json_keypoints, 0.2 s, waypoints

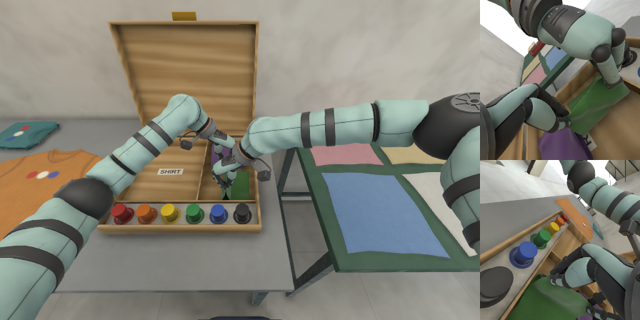R 487 43 86, 0 0 -100, 4 100 0, 0, tips 11 32 105, 19 42 106, 3 43 106. L 587 43 86, 0 0 -100, -6 100 0, 2, tips 11 -28 105, 17 -42 105, 4 -43 105. Base. Head 0 35. Camera 183 0 509, 69 0 -72, 0 -100 0
{"right": {"points": [487.1, 42.9, 206.0, 486.3, 32.7, 86.1, 487.1, 52.6, 86.0], "thumb": [11.1, 32.1, 105.4], "index": [18.7, 42.2, 105.5], "middle": [2.8, 43.4, 106.1]}, "left": {"points": [587.1, 43.0, 206.3, 586.6, 53.9, 86.4, 587.8, 32.3, 86.3], "thumb": [11.2, -28.4, 104.9], "index": [16.6, -42.4, 105.5], "middle": [3.9, -42.8, 105.3]}, "base": [0.0, 0.0, 0.000], "head": [0.001, 0.612]}

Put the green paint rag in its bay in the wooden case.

{"right": {"points": [487.8, 53.9, 196.7, 487.2, 44.0, 76.7, 488.0, 64.0, 76.7], "thumb": [13.7, 48.3, 99.7], "index": [16.9, 33.7, 101.7], "middle": [3.6, 37.1, 103.0]}, "left": {"points": [587.9, 53.8, 196.5, 587.4, 64.1, 76.5, 588.5, 44.1, 76.5], "thumb": [13.4, -42.8, 100.2], "index": [16.9, -34.0, 102.3], "middle": [3.9, -39.6, 103.5]}, "head": [0.003, 0.612]}
